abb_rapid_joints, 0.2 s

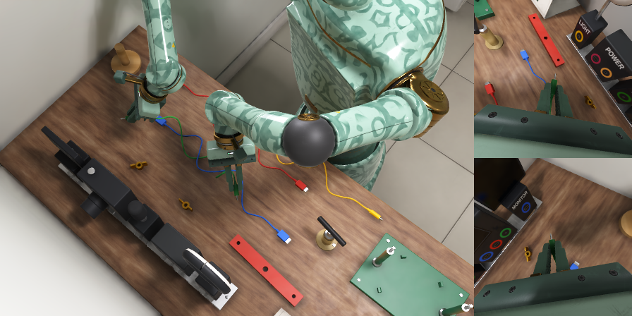R joints 126 26 -132 105 -134 74 -91, 601 -196 119, 53 -23 -82, -41 -91 -1, 10. L joints 131 2 -129 106 -112 98 -53, 472 117 123, 24 53 -81, 91 -42 -1, 11. Torso joints 255. Base. Camera 644 490 1268, -17 -35 -92, -85 52 -4
T_ROB_R: MoveAbsJ [126.5,26.3,-131.6,104.8,-133.5,73.8,-90.5], vmax, fine, tool0;
T_ROB_R: g_MoveTo 10.2;
T_ROB_L: MoveAbsJ [130.8,1.8,-129.2,106.0,-111.9,97.7,-53.4], vmax, fine, tool0;
T_ROB_L: g_MoveTo 10.5;
Set_torso [254.8];
Set_base [0.0,0.0,0.0];

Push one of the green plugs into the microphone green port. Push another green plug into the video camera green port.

T_ROB_R: MoveAbsJ [126.9,27.7,-130.9,105.3,-133.0,68.7,-96.4], vmax, fine, tool0;
T_ROB_R: g_MoveTo 0.0;
T_ROB_L: MoveAbsJ [130.5,-0.5,-129.3,102.9,-114.0,94.1,-60.0], vmax, fine, tool0;
T_ROB_L: g_MoveTo 0.0;
Set_base [0.1,0.0,0.0];
